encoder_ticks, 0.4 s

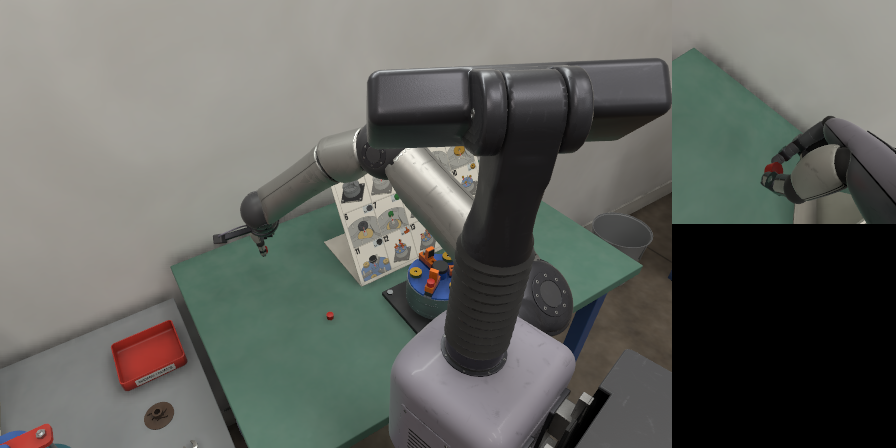R joints 128 -1 20 83 -73 -40 98, 613 -86 1010, 0 0 -100, 85 -53 0, 4, tips 12 27 104, 13 49 106, 6 38 53, -8 36 47. Torso joints 834. Base. Camera -89 304 1721, 58 -50 -64, -69 -73 -5
3509,2040,2278,2992,1221,1587,3157,4,12,27,104,13,49,106,6,38,53,-8,36,47,834,0,0,2048

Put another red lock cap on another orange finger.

3508,2039,2278,2989,1222,1586,3156,0,14,40,100,15,37,101,6,38,53,-8,36,47,834,-21,16,1962
